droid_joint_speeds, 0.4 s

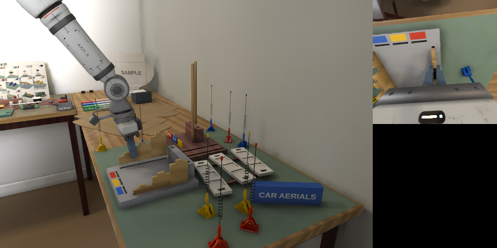R joints 13 36 110 2 26 -8, 585 -115 64, 14 -2 -99, 11 99 0, 7. Torso joints 479. Base. Camera 326 -867 431, 50 80 -33, 85 -53 -1

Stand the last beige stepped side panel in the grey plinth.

[0.00, 0.02, 0.00, 0.00, -0.02, -0.01, 1.00, 0.000, 0.000, 0.000, 0.000]
